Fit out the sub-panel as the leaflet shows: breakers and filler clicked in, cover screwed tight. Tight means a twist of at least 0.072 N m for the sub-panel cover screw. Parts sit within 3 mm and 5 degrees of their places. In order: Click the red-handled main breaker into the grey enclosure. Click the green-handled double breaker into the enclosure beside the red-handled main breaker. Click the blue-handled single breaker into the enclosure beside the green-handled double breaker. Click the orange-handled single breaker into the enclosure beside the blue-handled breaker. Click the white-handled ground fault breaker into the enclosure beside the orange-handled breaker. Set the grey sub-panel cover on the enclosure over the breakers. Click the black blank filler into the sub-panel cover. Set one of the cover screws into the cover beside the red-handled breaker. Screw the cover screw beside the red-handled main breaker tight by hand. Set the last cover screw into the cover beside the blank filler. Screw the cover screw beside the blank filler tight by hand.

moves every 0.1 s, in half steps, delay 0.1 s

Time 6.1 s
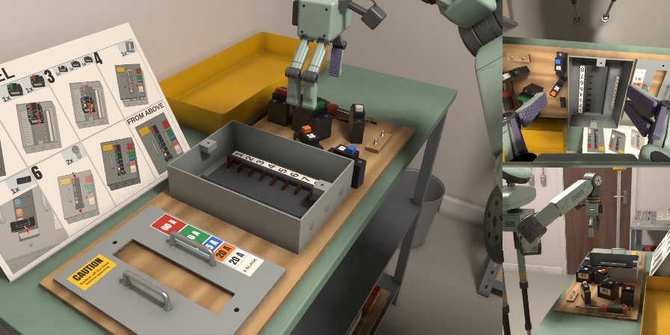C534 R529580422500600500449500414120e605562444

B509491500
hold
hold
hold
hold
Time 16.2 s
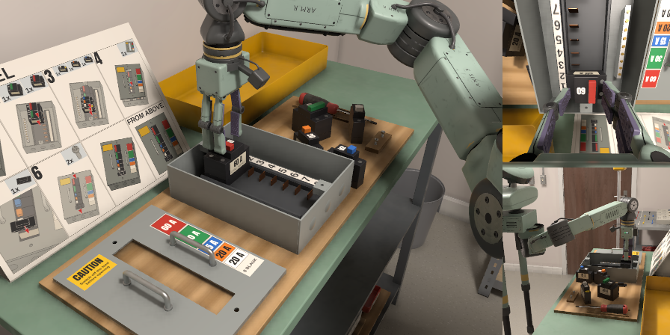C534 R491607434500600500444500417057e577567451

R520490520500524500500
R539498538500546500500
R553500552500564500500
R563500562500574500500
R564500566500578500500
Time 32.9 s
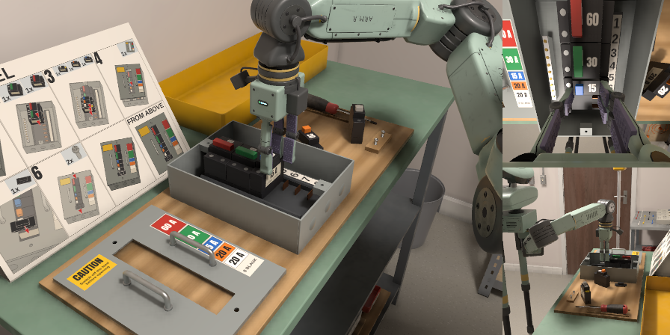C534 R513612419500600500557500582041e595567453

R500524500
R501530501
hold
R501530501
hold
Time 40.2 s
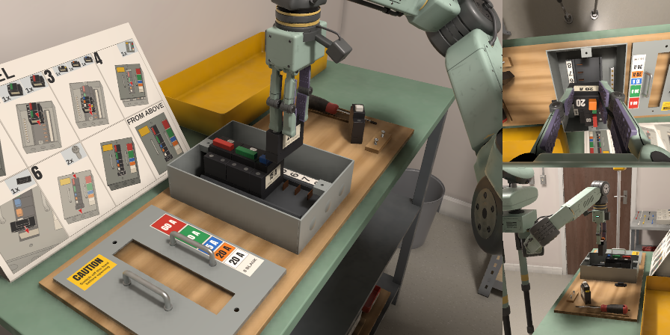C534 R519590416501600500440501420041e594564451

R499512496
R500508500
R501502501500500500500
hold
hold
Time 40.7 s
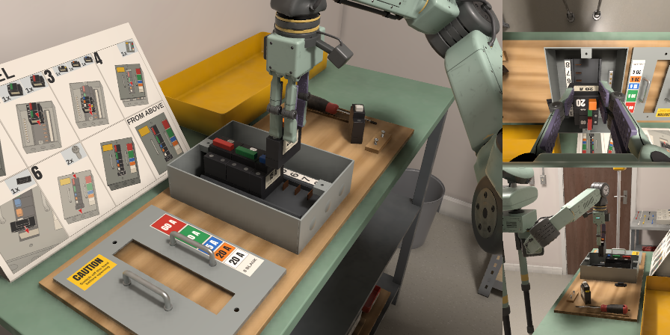C534 R519592415500600500444500417041e594565452

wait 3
R497516500
R494534500500502500500
R494548500
R496552501
R499550501
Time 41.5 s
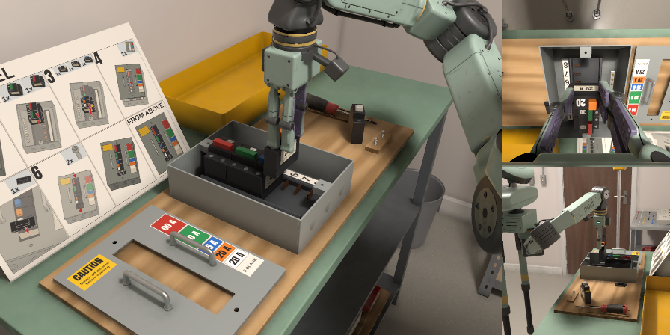C534 R518598415500600500443500418041e594568453

R499546501
R499536501
R499526501
R500522500
R500522500e504504501
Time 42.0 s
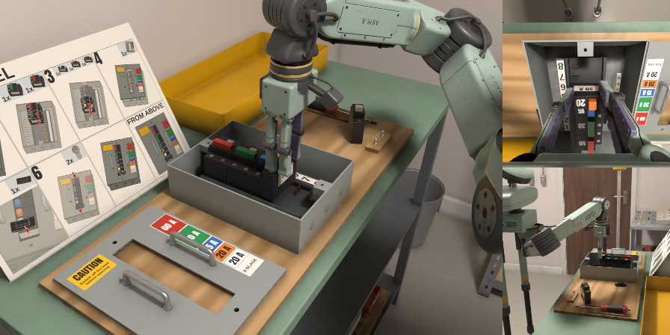C534 R517609415500600500443500418041e594574455

R500522500
R500520497
R500524497
R500530500
R499530499
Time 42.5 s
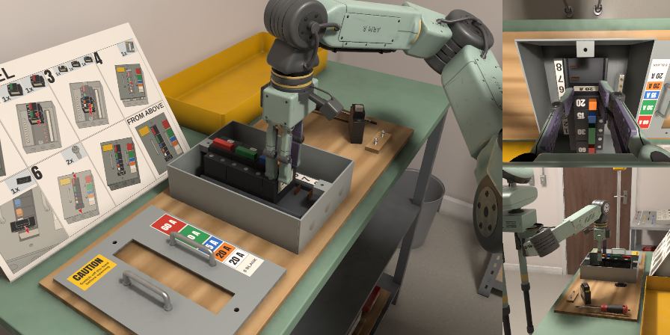C534 R517613416499600501443500418041e595575456

hold
hold
R500514497
R500502497499500496510
R500500497499500496509
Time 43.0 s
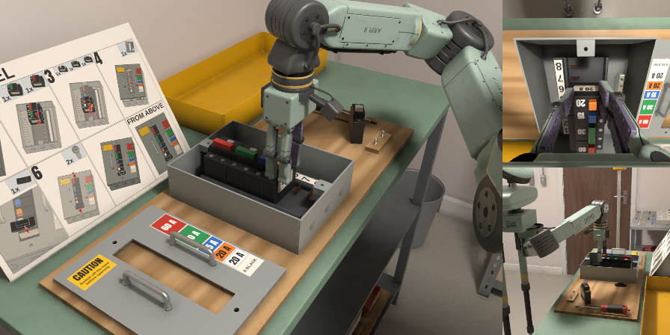C534 R517613416499600501443500418041e595575456

hold
hold
hold
R500498500
hold
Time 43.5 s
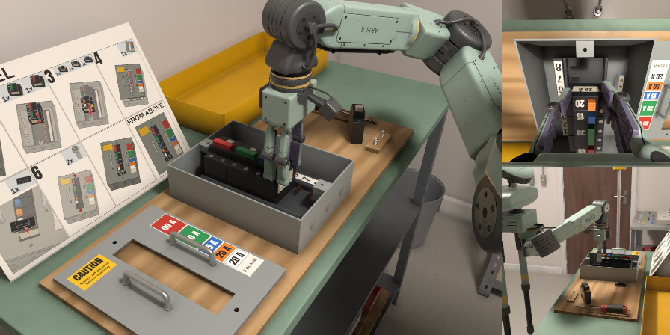C534 R517613415500600500443500418050e594575456

hold
hold
R500486500
R500472500500500500506
R500460500
R501460501
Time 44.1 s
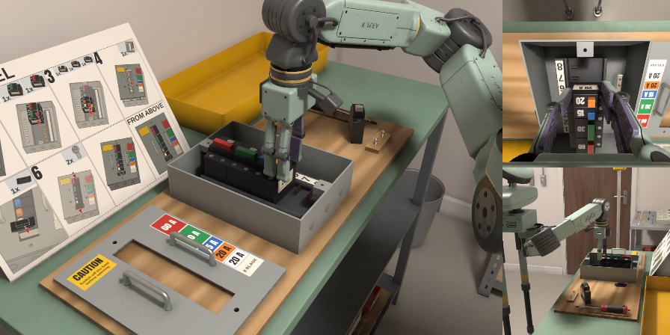C534 R517610415500600500443500418051e594573455

R503472503500504500500
R506488508500510500500
R516498524500528500500
R530500541500550500500
R544502558500570500500e580484487
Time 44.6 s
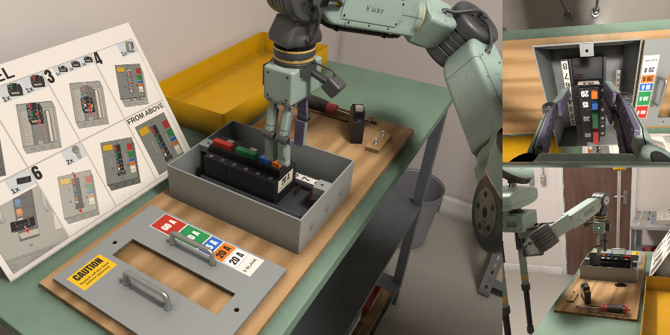C534 R519604418500600500436500423056e597570454

R552502567500584500500e590480479
R557500573500590500500e590480474
R556500572500590500500e582482471
R557500573500590500500
R557500573500590500500e565494474
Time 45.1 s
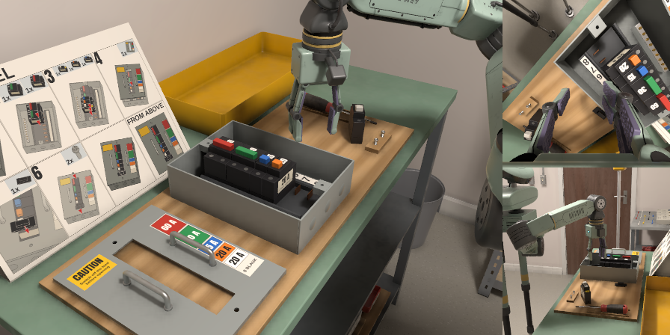C534 R532604435500600500401500487056e618566449

R554500573500590500500e554508483
R554500573501590499500e549502478
R554500573501590499500e544502478
R554498570501588499500e539498477
R556500572500590500500e535504481
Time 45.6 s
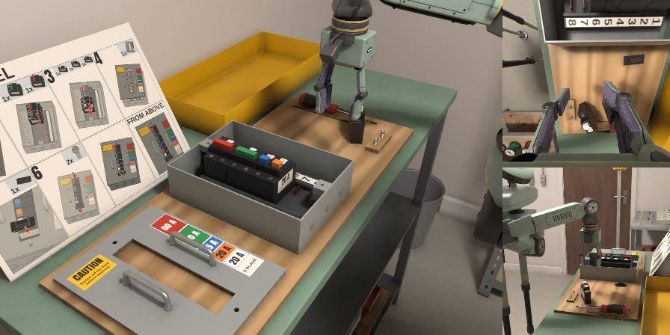C534 R547604454500600500423500564056e633566443

R556502572500590500500e531504483
R553506569501584499500e525506488
R549510565501578499500
R536514549501560499500
R523514531500538500500
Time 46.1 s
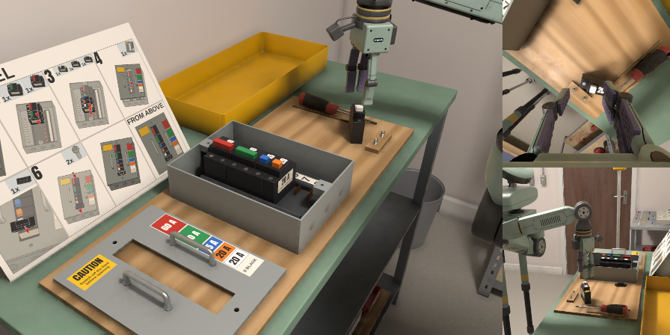C534 R561605473500600499492501600056e641567439

R511510514501520499500
hold
hold
R499500499501498501500
hold
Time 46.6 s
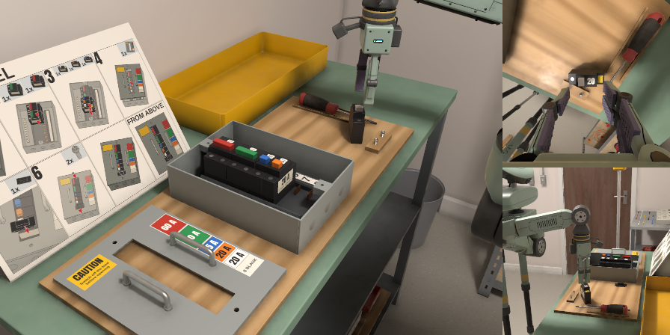C534 R564607477501600500511500599056e642566438

hold
R500516500
R501532501
R501540501
R500536500
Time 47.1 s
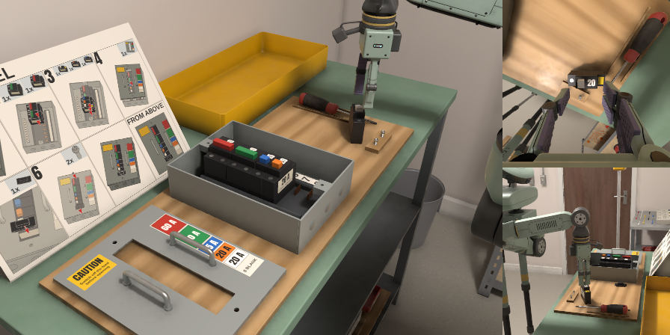C534 R564610477500600500510500600056e643568438

R500526500
R500516500
R500508500
hold
R500500500
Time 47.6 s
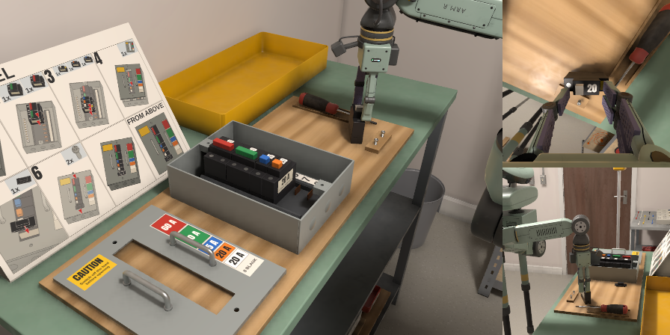C534 R564616477500600500510500600056e644571438

R500500500500500500460
R500500500500500500460
R500500500500500500460
R500500500500500500460
R500500500500500500460
R500500500500500500490
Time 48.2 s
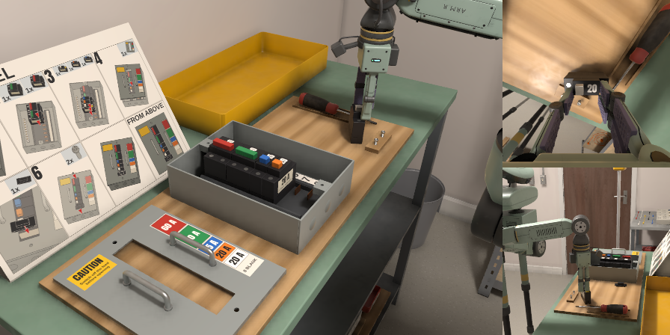C534 R564616477500600500510500600042e644571438

R500500500500500500490
R500500500500500500490
hold
hold
hold
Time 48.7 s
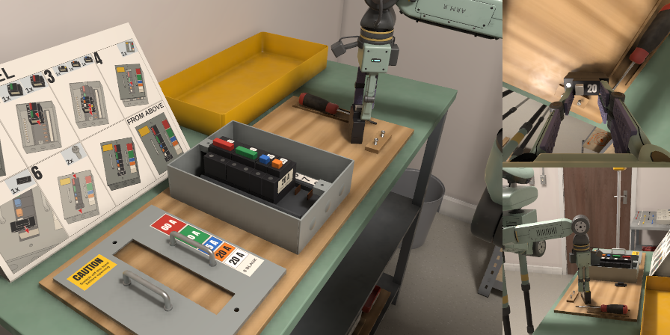C534 R564616477500600500510500600041e644571438

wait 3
R500484500
R499464499
R497434497
R493410490500502500500e479476502
R481400470500506500500e470488513
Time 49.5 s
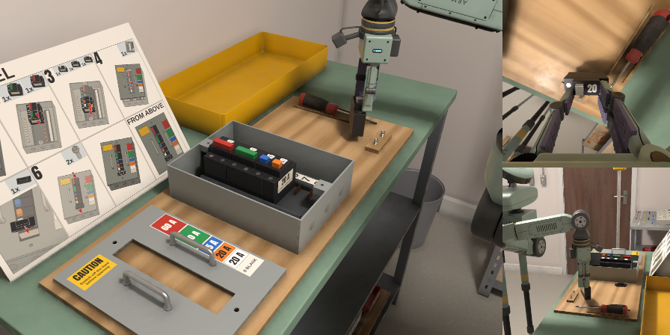C534 R564609477500600500510500600041e643568438

R470412451499510499500e466492517
R457438430499516499500e466492517
R450466417500518500500e468498519
R445488413500518500500e466502520
R445498413497520500500e465498519
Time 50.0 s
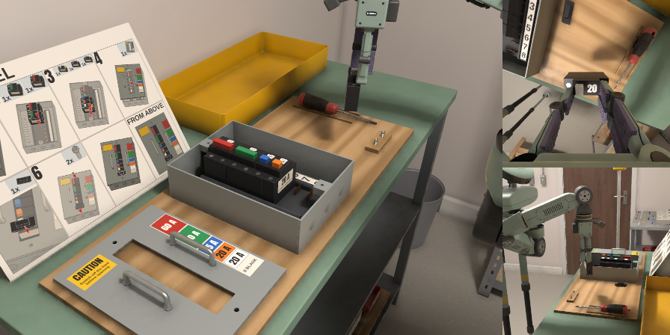C534 R555590463500600501520499598041e635565441

R443502410497520500500e459496519
R443500410499520501500e452496520
R445500413499520501500e449492517
R445500410499520501500e444488515
R445500413500518500500e436488513
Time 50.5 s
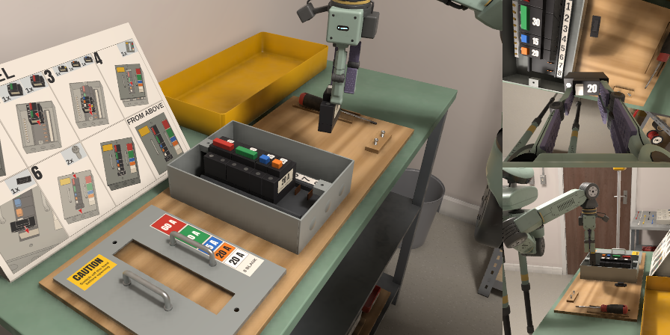C534 R541589439500600500538500593041e623564446

R445500413500518500500e435478506
R447500414499518501500e431480505
R450500420499518501500e429486506
R461502440499514501500e445488502
R476506462499510501500
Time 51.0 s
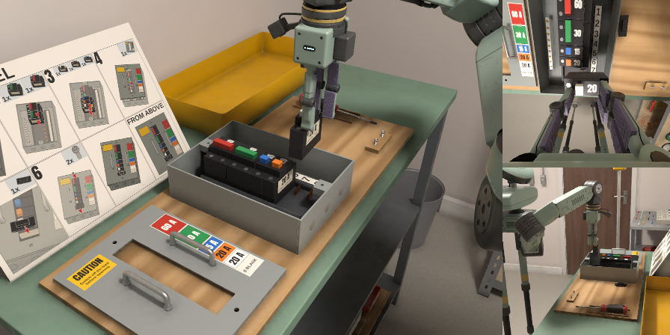C534 R527589417500600501553499585041e606559448

R490510482
R497512494
hold
R500502503
hold
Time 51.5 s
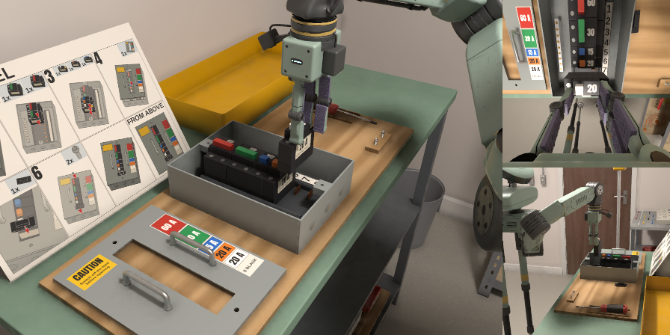C534 R524592411500600500556500583041e602558448

hold
hold
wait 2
R500516500
R500534500
R499548501
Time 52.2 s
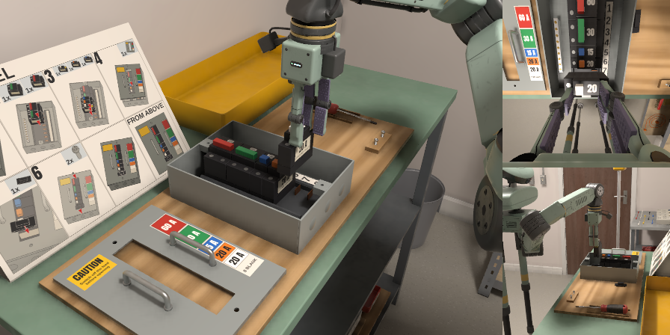C534 R524594411500600500556500583041e602558448

R496552501
R496552501
R499544501
R499534501500500500500
R500526500
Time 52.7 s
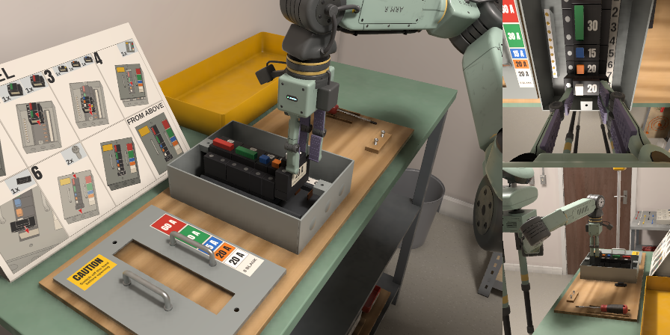C534 R523607412500600500556500583041e603563451

R500522500
R500522500
R500522500
R500520500
R500524500
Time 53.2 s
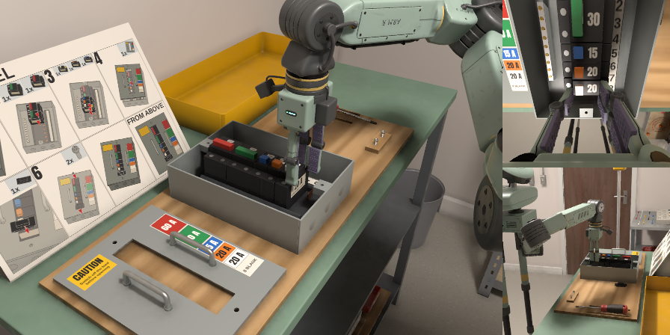C534 R523612412500600500556500583041e603565452

R500530500
R500530500
hold
hold
R500514500
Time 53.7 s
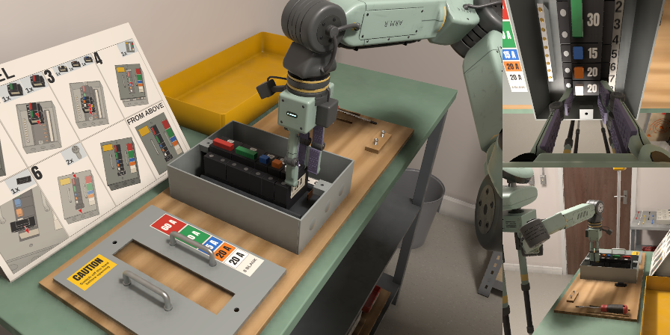C534 R523612412499600501557500582041e603565452

R500502500497500497510
R500500500497500497509
hold
hold
hold
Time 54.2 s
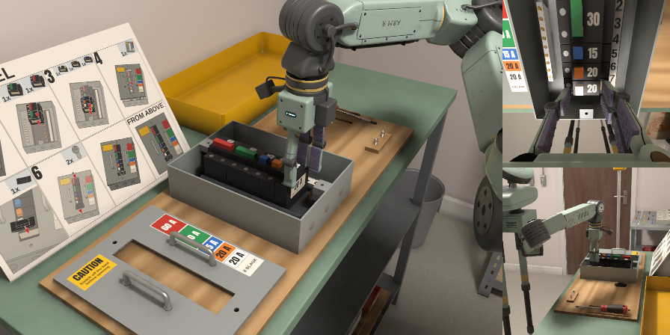C534 R523612412500600500557500582051e603565452

hold
hold
hold
R500486500
R500472500500500500540
R500460500500500500540
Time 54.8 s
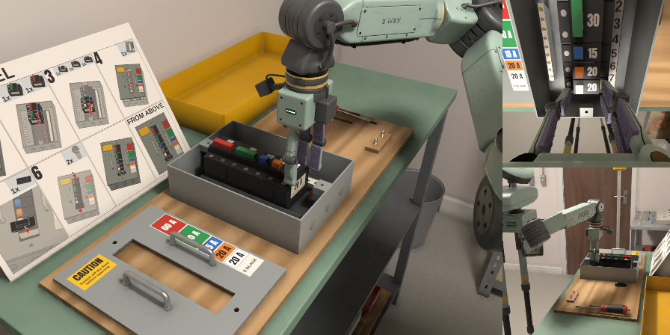C534 R523610412500600500557500582050e603565452

R499460499500498500540
R486474489500498500540
R469490475501500499540e453492499
R439498451501500499540e407506504
R413500431500500500538e378498493
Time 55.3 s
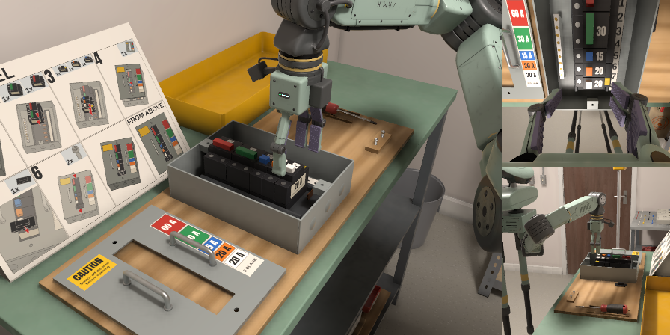C534 R518604408500600500556500583086e598561450

R399502420e361504484
R393500415e355504470
R392504413e367498456
R390508415e371506446
R396526417e377530449
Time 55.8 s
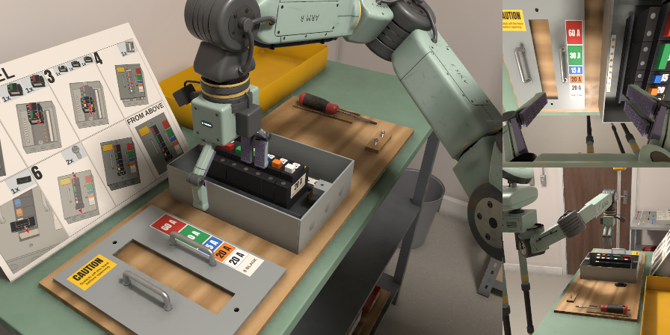C534 R492604387501600500556499583120e563562444

R402546423e389536447
R425550443
R452538464
R479520485
hold
